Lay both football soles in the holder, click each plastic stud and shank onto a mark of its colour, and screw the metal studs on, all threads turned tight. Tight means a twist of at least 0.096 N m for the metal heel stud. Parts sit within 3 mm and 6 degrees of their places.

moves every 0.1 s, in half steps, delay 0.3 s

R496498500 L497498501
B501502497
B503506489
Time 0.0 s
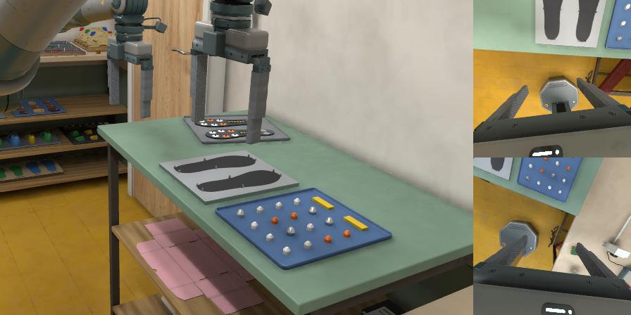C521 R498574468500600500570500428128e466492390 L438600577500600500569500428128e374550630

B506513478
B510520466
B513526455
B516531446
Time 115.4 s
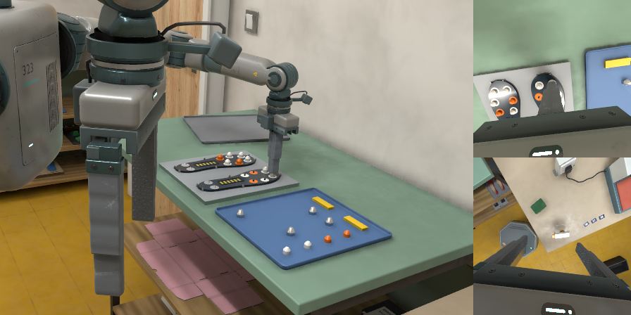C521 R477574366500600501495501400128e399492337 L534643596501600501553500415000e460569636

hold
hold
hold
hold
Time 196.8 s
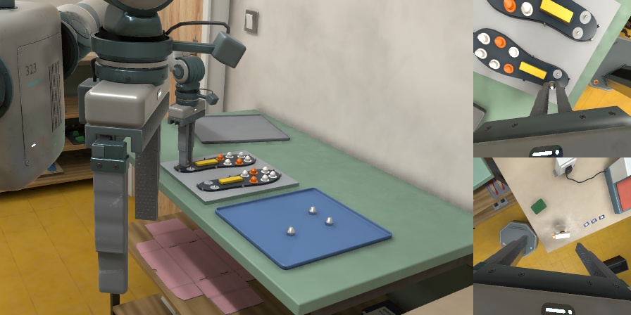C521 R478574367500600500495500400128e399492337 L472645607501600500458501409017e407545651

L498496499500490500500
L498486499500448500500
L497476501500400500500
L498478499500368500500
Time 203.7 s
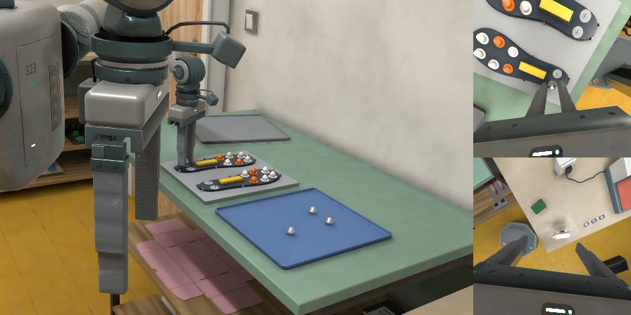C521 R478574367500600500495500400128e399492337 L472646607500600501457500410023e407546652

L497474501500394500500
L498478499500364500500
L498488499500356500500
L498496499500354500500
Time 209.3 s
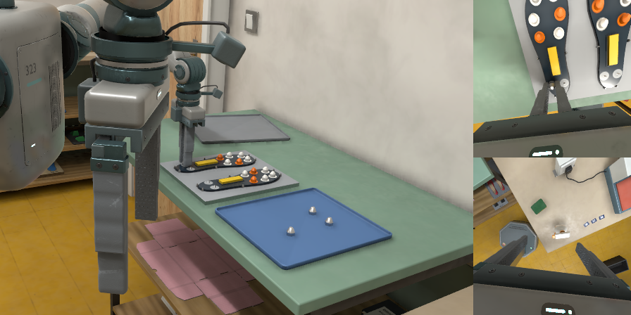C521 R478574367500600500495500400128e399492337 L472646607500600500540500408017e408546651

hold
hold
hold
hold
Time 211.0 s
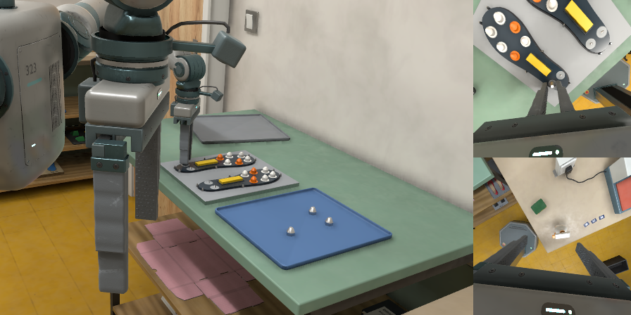C521 R478573367500600500495500400128e399492337 L472643607500600501496501400023e407544651

L498498499500354500500
L498498499500354500500
L498498499500352500500
L497498501500352500500
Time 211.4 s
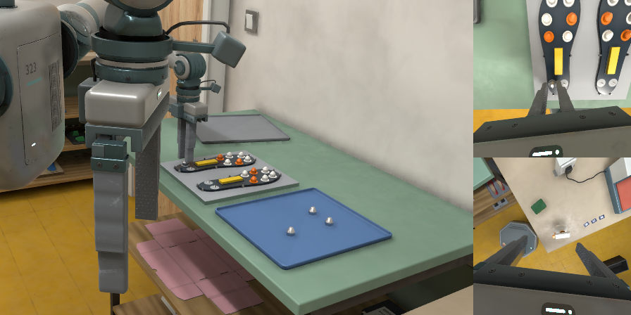C521 R478573367500600500495500400128e399492337 L472643607499600500571501430023e407545651

L497498501500354500500
L498498499500354500500
L498498499500354500500e495506501
L498498499500352500500
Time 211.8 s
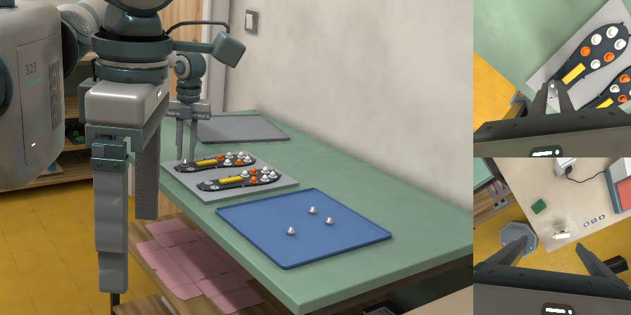C521 R478573367500600500495500400128e399492337 L472643607499600500600501505023e407544651

L500500500500352500500
L500500500500354500500
L498500499500354500500
L498498499500354500500
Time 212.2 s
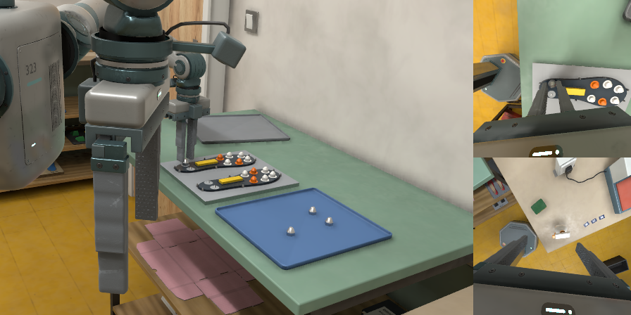C521 R478574367500600500495500400128e399492337 L472642607500600499563501577023e406545651

L498498499500352500500
L497498501500352500500
L497498501502354501500
L497498501502354501500
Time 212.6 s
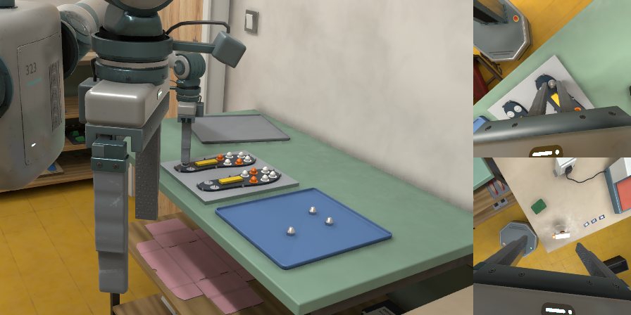C521 R478573367500600500495500400128e399492337 L472643607500600499486501599023e406545651

L498504499502354501500e501514503
L498516499501354498500
L498520499501374498500
L498516499500418500500
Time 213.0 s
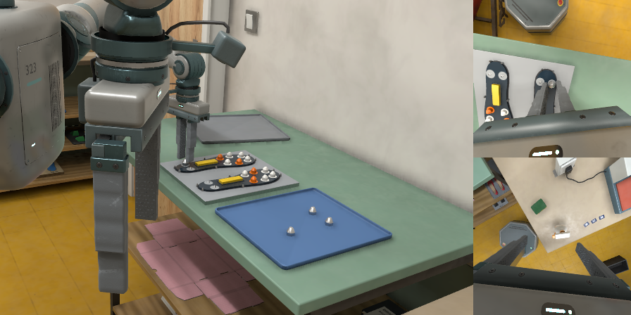C521 R478573367500600500495500400128e399492337 L472643607500600500417500556023e406545651

L498508499500460500477
hold
hold
hold
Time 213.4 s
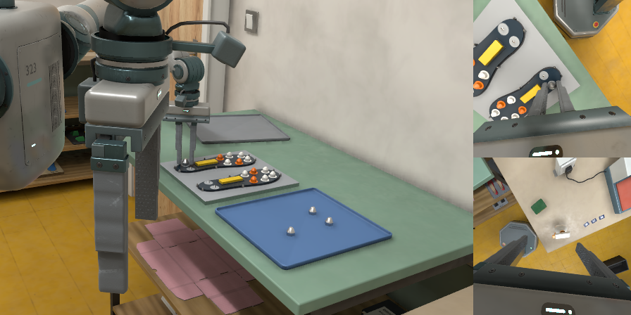C521 R478573367500600500495500400128e399492337 L472645607501600500400501495023e406547652

hold
hold
L497498501500520500500
L497498501500562500500
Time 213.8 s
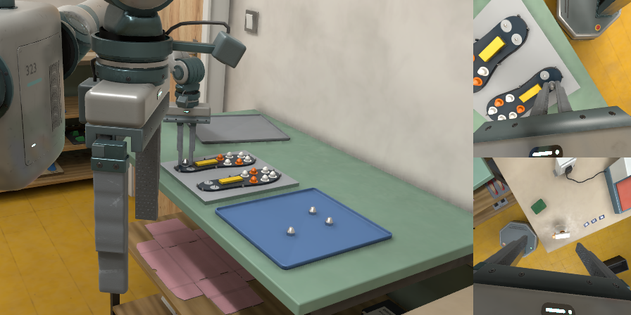C521 R478574367500600500495500400128e399492337 L472646607501600500400501492017e407547652

L497498501500604500500
L497498501500632500500
L497500501500642500500
L498500499500644500500
L497500501500644500500
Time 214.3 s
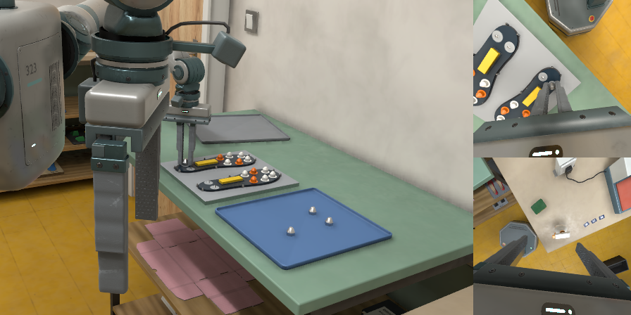C521 R478574367500600500495500400128e399492337 L472646607501600500402501519017e407547652

L497500501500644500500
L497500501500646500500
L497500501500648500500
L497500501500650500500
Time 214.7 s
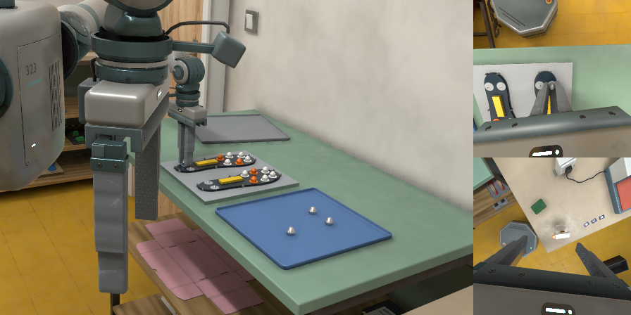C521 R478574367500600500495500400128e399492337 L472646607501600500446501584017e407546652

L497500501500650500500e499508502
L497500501500652500500
L497500501502652501500
L497500501502652501500
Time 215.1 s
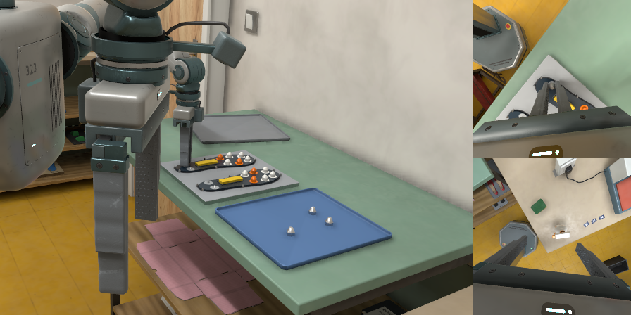C521 R478574367500600500495500400128e399492337 L472646607500600499526501597017e407545651

L497500501500652500500
L497500501500652500500
L497500501500652500500
L497500501500652500500
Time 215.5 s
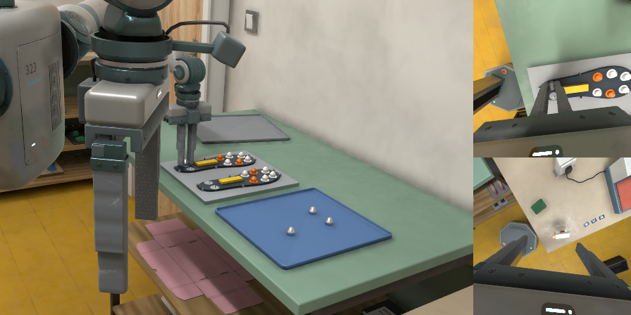C521 R478574367500600500495500400128e399492337 L472646607500600500590500544017e407546652

L497500501500652500500
L497500501500648500500
L497500501500628500500
L497500501502602501500
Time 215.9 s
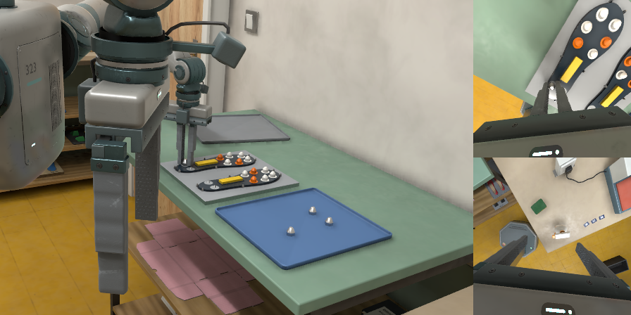C521 R478574367500600500495500400128e399492337 L472646607500600500592500461017e408546652

L497500501500564500500
hold
L497500501500514500500
hold
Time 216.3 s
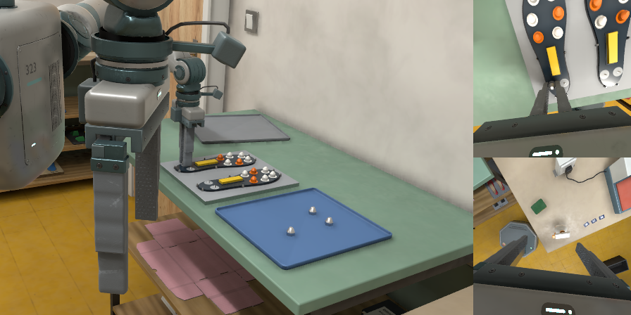C521 R478574367500600500495500400128e399492337 L472646607499600500541500409018e408545651

hold
hold
L497500501500502500510
L497500501500502500505
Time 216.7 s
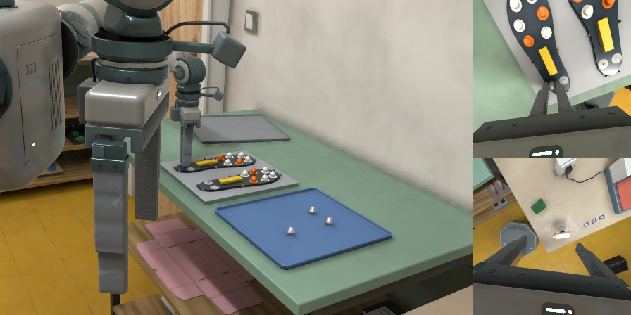C521 R478574367500600500495500400128e399492337 L472646607499600500528500404018e408545651

hold
hold
L500486500
L498466499
L518452485501484498500
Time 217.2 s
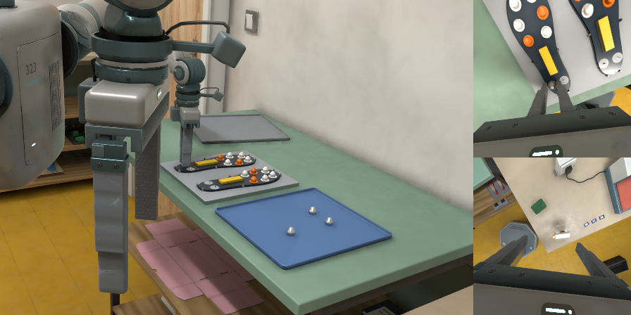C521 R478573367500600500495500400128e399492337 L472646607499600500528500404023e408545651

L551454461500456500500
L586466437500430500500
L606482423500414500500
L612492420500410500506
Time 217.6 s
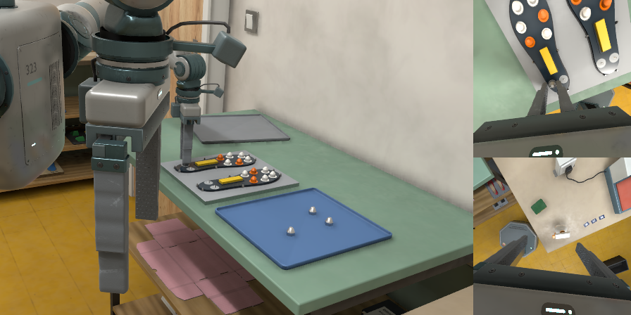C521 R478573367500600500495500400128e399492337 L472642607499600500529500404023e407544651

L613498418500408500500e638612463
L611498419500408500500e638600452
L610496416501406498500e636586443
L610496416501408498500e632576434
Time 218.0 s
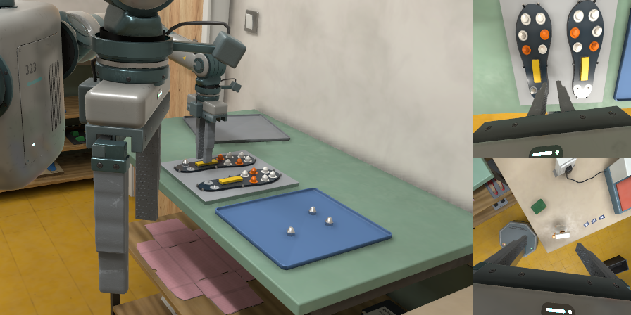C521 R478574367500600500495500400128e399492337 L488638596499600500566501425029e424560650

L612498417501408498500e630564426
L613498418501408498500e624558420
L612498417501406498500
L611498419501406498500
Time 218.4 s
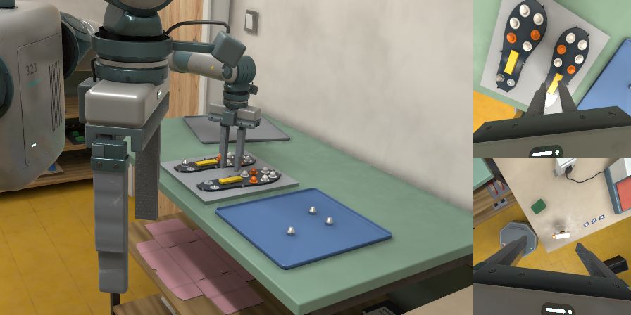C521 R478573367500600500495500400128e399492337 L506638583499600500595501468029e446575642

L611498419501406498500
L611500419501408498500e603508408
L611500419499408497500e597500407
L612508420499408497500
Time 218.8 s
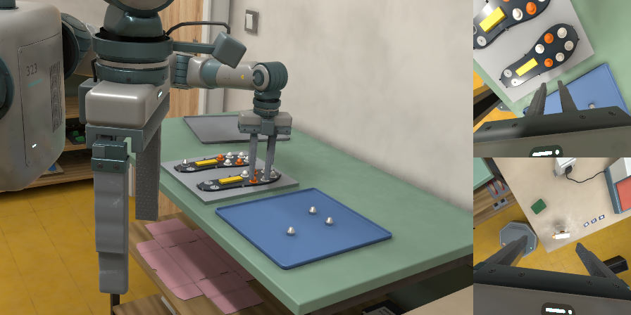C521 R478574367500600500495500400128e399492337 L525638570499600500598501520029e466584628

L612524420499408497500
L593532434501424498500
L557524459501450498500
L524512484
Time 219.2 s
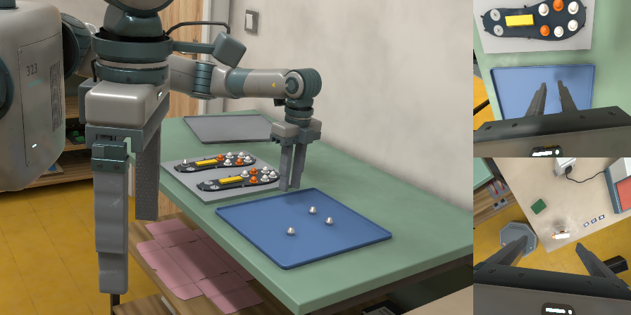C521 R478574367500600500495500400128e399492337 L544639556499600499575501567029e482586613

hold
L499500502
hold
L499502502
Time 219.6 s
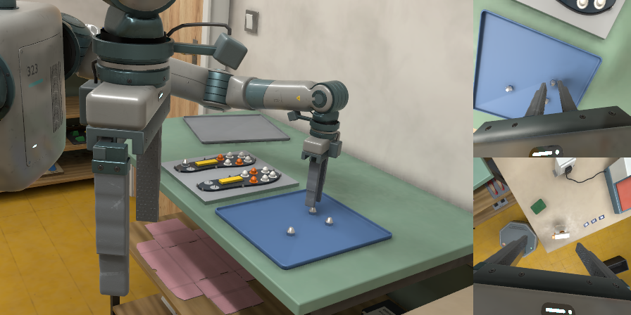C521 R478574367500600500495500400128e399492337 L556643548499600500548501588029e491588601

L501516503
L501530503
L500534504
L499528502
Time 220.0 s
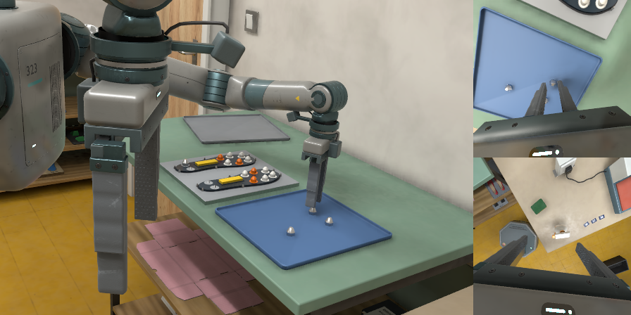C521 R477574367500600500495500400128e399492337 L556643548499600499547501588029e491588601

L499518502
L497508501500500500470
hold
hold
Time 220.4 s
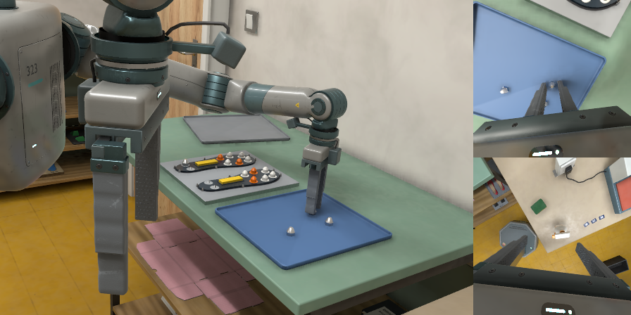C521 R478574367500600500495500400128e399492337 L557648548499600499547501588029e490590601

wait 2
L497496501
L497490501
L499476502
L492460505499498497500
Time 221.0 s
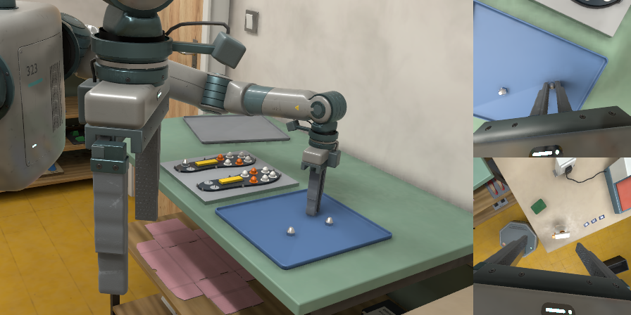C521 R478574367500600500495500400128e399492337 L556649548499600499547501588017e490591600

L465446524500484500500
L431440545500466500500e462470568
L406452565500452500500e440468593
L392472573500446500500
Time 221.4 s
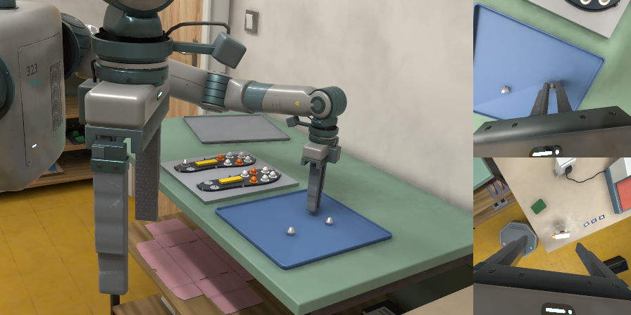C521 R478574367500600500495500400128e399492337 L556645548500600499547501588017e490590601

L389490574499444502500
L389498574499444502500
L390500572499444502500
L389500574499444502500
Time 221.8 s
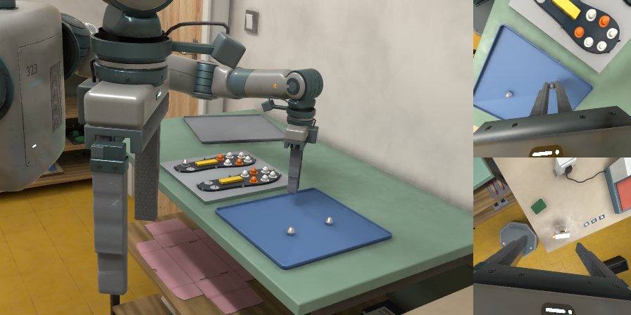C521 R477574367500600500495500400128e398493337 L542638558501600500523500597017e482585614

L388498571499444502500
L388498571499446502500
L390498572499446502500
L390500572499446502500
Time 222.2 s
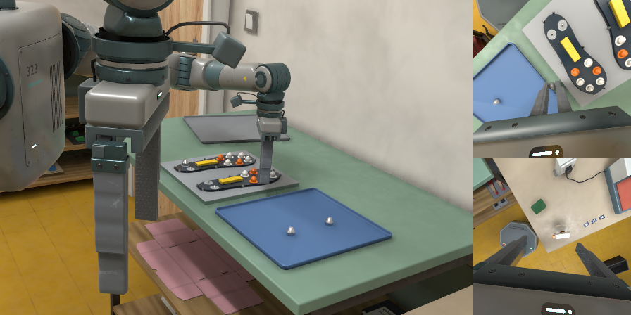C521 R478574367500600500495500400128e399493337 L524638570501600500491501600017e466584628

L390500572501444503500
L390498572501444503500
L390498572501444503500
L390500572499446502500
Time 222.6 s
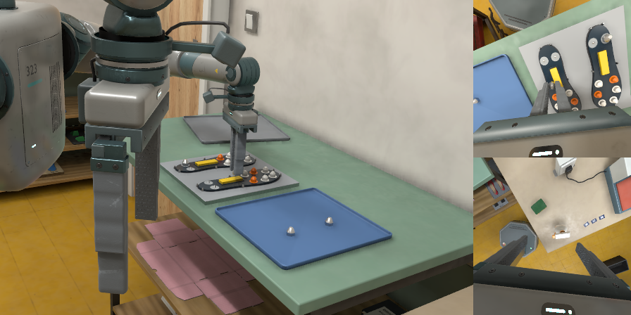C521 R478574367500600500495500400128e399493337 L506638581501600499461501592017e448578641

L391508570500446500500
L396512566500448500500
L423510547500462500500
hold
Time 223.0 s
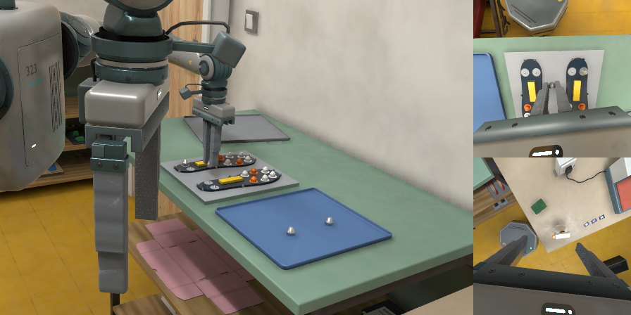C521 R478573367500600500495500400128e399492337 L488639593501600500434501575017e428564649

hold
L497500501
hold
hold
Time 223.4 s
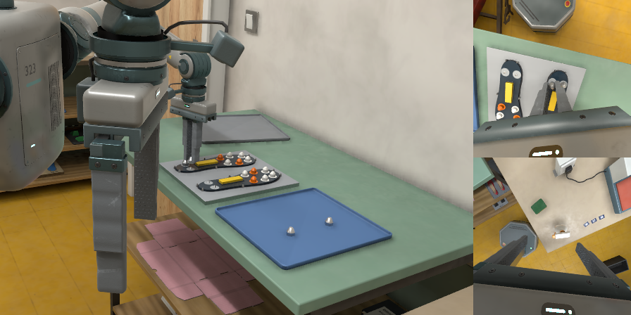C521 R477573367500600500495500400128e399492337 L477640600501600500420501560017e413549651

L498508499
L498516499
L498522499
L498520499
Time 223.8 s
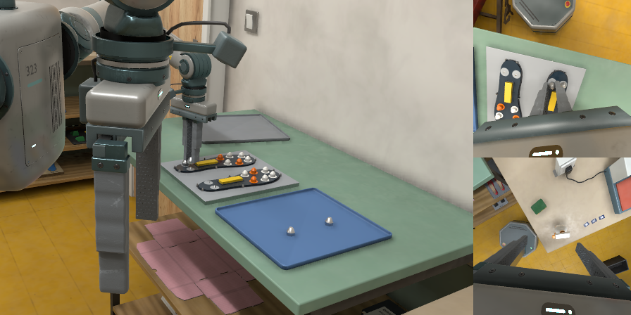C521 R478573367500600500495500400128e399492337 L477640600501600500420501560017e413549652

L498518499
L498514499
L497512501
L497510501500508500500
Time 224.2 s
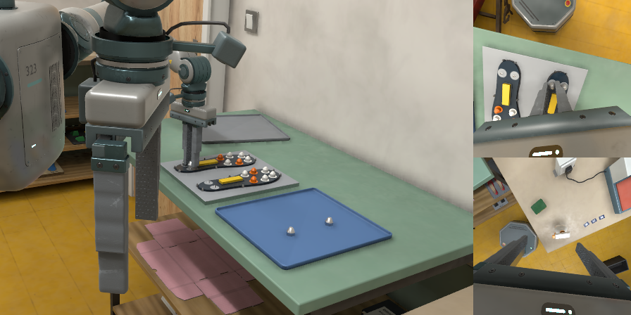C521 R478574367500600500495500400128e399492337 L477644600501600500420501560017e414550651

L497510501500546500500
L498510499500592500500
L497510501499628502500
L497510501499642502500
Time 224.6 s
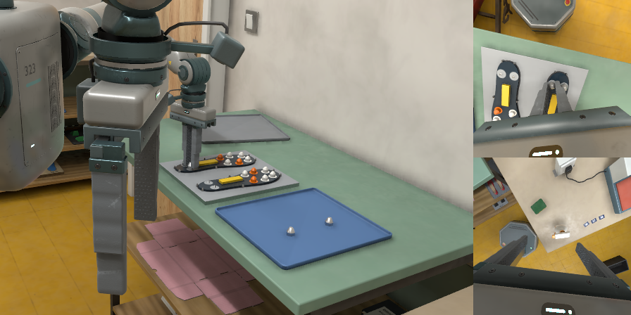C521 R477574367500600500495500400128e399492337 L477644600501600500422501562017e414551652

L497510501499648502500
L497510501500648500500
L497510501500650500500
L497510501500650500500
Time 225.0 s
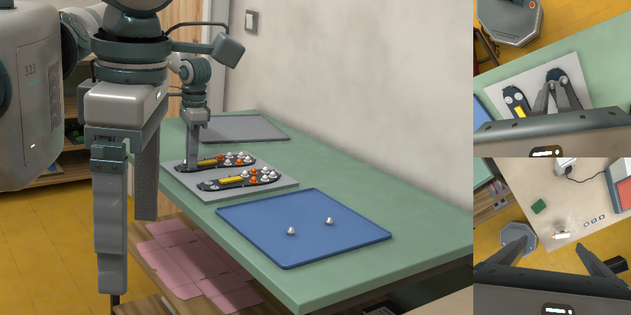C521 R477574367500600500495500400128e399492337 L477644600500600500477501597017e414551651

L496510502500650500500
L496510502500650500500
L496510502500650500500
L498508503500650500500
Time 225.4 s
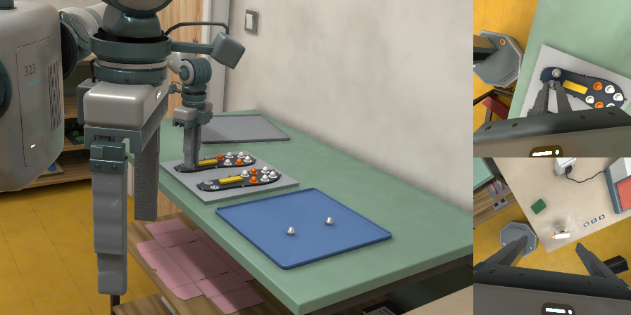C521 R477574367500600500495500400128e399492337 L477644600500600500557500582017e414551651

L498508503500648500500
L498508503500648500500
L498508503502648501500
L498508503502650501500
